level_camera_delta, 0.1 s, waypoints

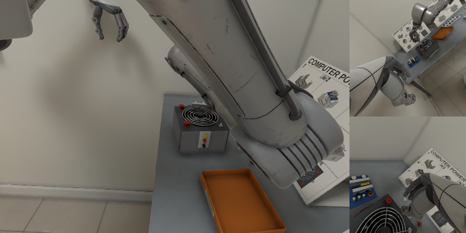R 176 299 629, 4 100 3, 90 -5 43, 25, tips 15 30 134, 26 71 135, 6 71 135, -11 44 71. L -223 168 836, 0 100 0, -100 0 10, 49, tips 13 -18 134, 25 -84 135, 6 -84 135, -11 -84 131. Base. Camera 438, 3 50 86, 100 -7 0

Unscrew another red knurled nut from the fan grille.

R482500527499526500501t500500500m500499500r500500500 L500500500500498500501t500500500i500500500m500500500r500500500 B501500500
